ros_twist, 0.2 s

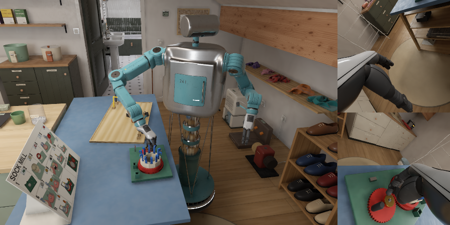R 458 -117 61, 0 3 -100, 43 90 3, 0, tips 12 58 113, 22 41 119, 11 59 127. L 192 366 89, -14 -3 -99, -99 -5 14, 96, tips 15 12 123, 21 -106 124, 4 -106 125. Base. Camera 1375 311 794, -84 -30 -45, -34 94 1

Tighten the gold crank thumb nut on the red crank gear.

right_twist: {linear: {x: -0.002, y: -0.056, z: -0.025}, angular: {x: -0.13, y: 0.00, z: 0.50}}
right_gripper: {position: 0.000}
right_thumb: {thumb_x: -0.018, thumb_y: -0.163, thumb_z: 0.078}
right_index: {index_x: 0.018, index_y: 0.092, index_z: 0.030}
right_middle: {middle_x: 0.005, middle_y: 0.110, middle_z: 0.045}
left_twist: {linear: {x: 0.000, y: 0.000, z: 0.000}, angular: {x: 0.00, y: 0.00, z: 0.00}}
left_gripper: {position: 0.096}
left_thumb: {thumb_x: 0.000, thumb_y: 0.000, thumb_z: 0.000}
left_index: {index_x: 0.000, index_y: 0.000, index_z: 0.000}
left_middle: {middle_x: 0.000, middle_y: 0.000, middle_z: 0.000}
cmd_vel: {linear: {x: 0.000, y: 0.000}, angular: {z: 0.00}}
